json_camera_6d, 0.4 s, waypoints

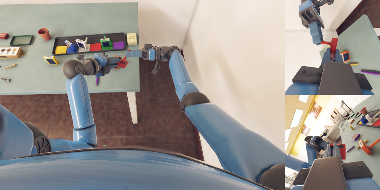R -69 -198 720, -99 3 -12, -12 -38 92, 9. L -129 -159 723, 54 -30 78, -44 69 58, 17. Camera 733, 0 -45 -89
{"right": {"position": [-0.069, -0.198, 0.720], "rotation": [0.012, -0.925, -0.379, -0.120, -0.377, 0.918], "gripper": 0.009}, "left": {"position": [-0.129, -0.159, 0.723], "rotation": [0.712, 0.660, -0.239, -0.444, 0.687, 0.576], "gripper": 0.017}}

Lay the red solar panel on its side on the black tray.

{"right": {"position": [-0.074, -0.189, 0.724], "rotation": [-0.006, -0.925, -0.380, -0.126, -0.376, 0.918], "gripper": 0.000}, "left": {"position": [-0.125, -0.167, 0.720], "rotation": [0.723, 0.650, -0.233, -0.419, 0.682, 0.599], "gripper": 0.009}}
